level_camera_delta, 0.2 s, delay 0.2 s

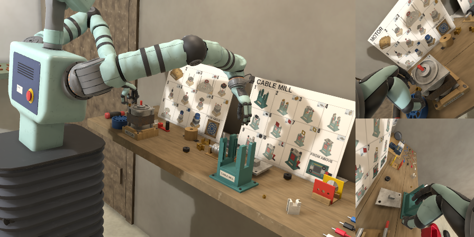R 258 436 1342, 0 100 0, 24 0 -97, 42, tips 13 12 104, 17 66 105, 3 66 105. L -176 482 1604, 0 100 -1, -66 -1 -75, 11, tips 15 -23 91, 14 -56 92, 5 -37 57. Base. Camera 612, 2 32 95, 100 -6 0

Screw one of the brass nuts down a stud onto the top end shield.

R500500500500500500499t500500500i500500500m500501500 L498500498502392501499t500499500i500500500m500500504 B500500500
